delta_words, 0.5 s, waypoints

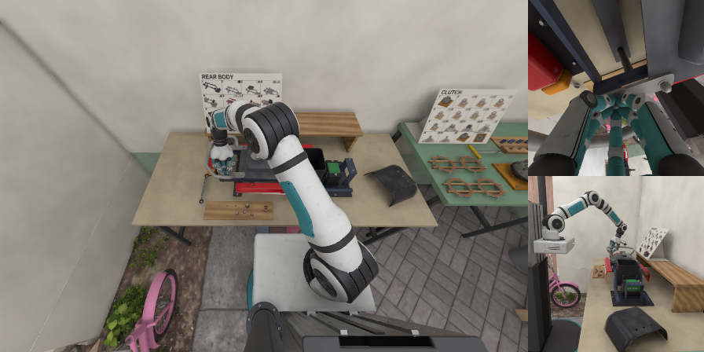R -189 709 480, 0 93 -37, 25 -36 -90, 8, tips 0 -16 146, 14 -4 147, 7 8 148, -6 8 151, -11 -4 147. Base. Head 0 57. Camera 906, 0 84 54, 100 0 0

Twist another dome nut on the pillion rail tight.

R down 3 away 1 cw 27 tipright 11 close 8t500511494i483505489m490485489r509487486l518505489 B500500500
